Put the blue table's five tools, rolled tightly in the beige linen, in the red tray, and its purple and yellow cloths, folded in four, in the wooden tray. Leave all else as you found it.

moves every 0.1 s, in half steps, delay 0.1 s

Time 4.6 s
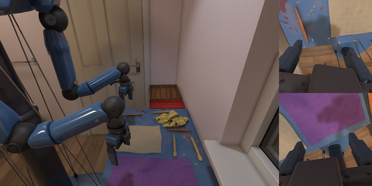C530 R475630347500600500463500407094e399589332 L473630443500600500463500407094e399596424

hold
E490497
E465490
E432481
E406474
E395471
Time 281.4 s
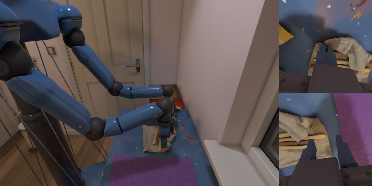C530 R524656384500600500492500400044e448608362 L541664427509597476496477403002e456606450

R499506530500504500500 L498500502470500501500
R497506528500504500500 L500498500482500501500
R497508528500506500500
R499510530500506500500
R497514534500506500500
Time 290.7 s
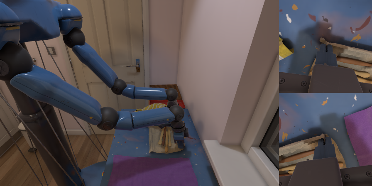C530 R550667384520598500479504402003e462597364 L552668427520598496504495400002e462601445

R509506486 L508504508508496498500
hold
hold
hold
R500500492 L498500502502496500500
R500502496 L498502496502496500510
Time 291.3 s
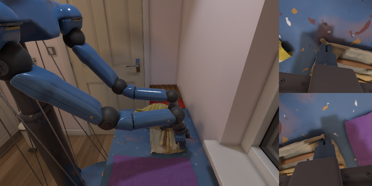C530 R551668384521598500479505402002e462597364 L553668426521598498505497400002e463601444

L500502498502498500508
R500500496
hold
L498498502502500500506
hold
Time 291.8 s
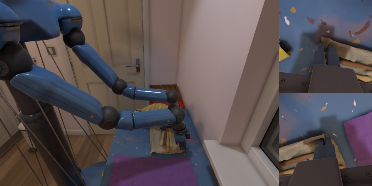C530 R551668383521598499479503402002e463596364 L553669426521598499506498400009e463601444

hold
hold
L500500498500500500509
hold
L500498500
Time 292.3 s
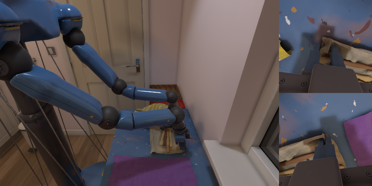C530 R551668383521598499478503402002e463596364 L553669426521598499506498400026e463601444

L500490500502510502500
L498482498502520504500
L498474498504522506500
L496470498504522506500
L496474496504524506500
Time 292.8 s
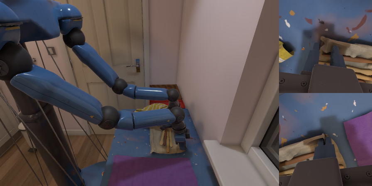C530 R551668383521598499478503402002e463596364 L552663425517599499489501401026e465599443

L496482496504524506500
L496490494504528506500
L496496494504534504500
L496498496504536502500
L496500496504536500503
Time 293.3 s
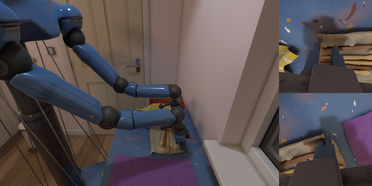C530 R551668383521598499478503402002e463596364 L551661424513599499464504407026e466598443

L496500494504536500500
L496500494504534502500
L496498494504534502500
L496500492504536502500
L496500492504536502500
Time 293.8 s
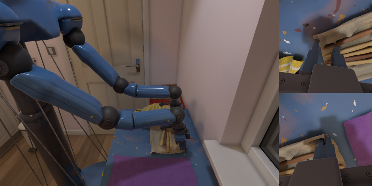C530 R551668383521598499478503402002e463596364 L550661422511599498434506425029e466598442

L496500494504534502500
L494500494504534502500
L492500492504536502500
L492500490502536500500
L494502490502534500500
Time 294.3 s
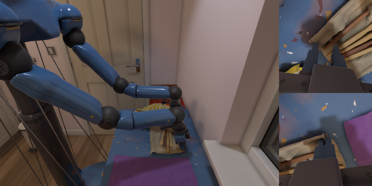C530 R551668383521598499478503402002e463596364 L549661420509600499412508452029e466598441

L494502492504534502500
L494500490504536502500
L494500490504536502500
L494500490504534502500
L494500490504534500500
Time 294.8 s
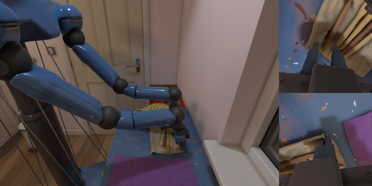C530 R551668383521598499478503402002e463596364 L547661418508600499401507485029e466598440

L492502490504532500500
L494502494502520502500
hold
hold
hold
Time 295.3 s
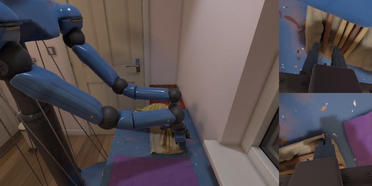C530 R551668383521598499478503402002e463596364 L546662416507600500400507504029e465598439

L502508494496500502497
L503514486492500504500
L503516486490500506500
L501516486488500507500
L501516488488500507500
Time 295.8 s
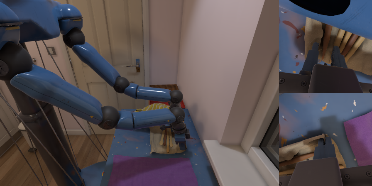C530 R551668383521598499478503402002e463596364 L546665413503600494400503504027e469594439

L502514494490500504497
L500516498494500502500
L498516498
L498516498
L500516498
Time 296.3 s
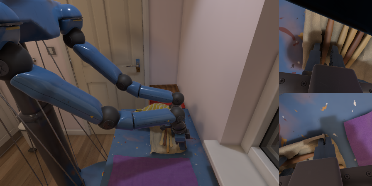C530 R551668383521598499478503402002e463596364 L547670412500599488400500504023e472591439

L500512498
L500508500500500500497
L500504500
hold
hold
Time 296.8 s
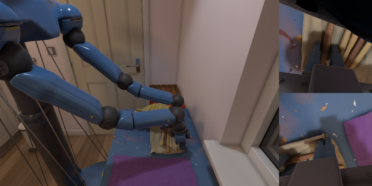C530 R551668383521598499478503402002e463596364 L547672412500599488400500504023e473590439

hold
L500500500500500500497
hold
L500498500500500500497
hold
